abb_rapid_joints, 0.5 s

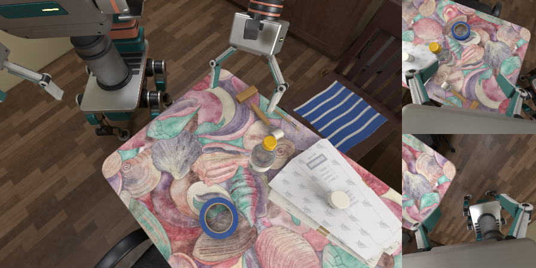R joints 141 -3 -90 81 -97 114 -133, 486 93 278, 0 0 -100, 0 -100 0, 144. L joints 64 120 -42 107 148 -73 158, 483 612 240, 49 -21 -85, -54 -83 -10, 144. Torso joints 149. Camera 784 565 686, -42 -9 -90, -3 100 -9
T_ROB_R: MoveAbsJ [140.7,-3.1,-89.9,80.8,-96.7,114.1,-132.8], vmax, fine, tool0;
T_ROB_R: g_MoveTo 143.9;
T_ROB_L: MoveAbsJ [64.3,119.6,-42.0,106.7,147.7,-73.1,158.0], vmax, fine, tool0;
T_ROB_L: g_MoveTo 144.0;
Set_torso [148.7];

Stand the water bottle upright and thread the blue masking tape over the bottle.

T_ROB_R: MoveAbsJ [140.5,-3.1,-90.0,80.7,-96.7,114.0,-132.9], vmax, fine, tool0;
T_ROB_L: MoveAbsJ [81.7,121.2,-67.0,106.2,145.4,-50.1,149.5], vmax, fine, tool0;
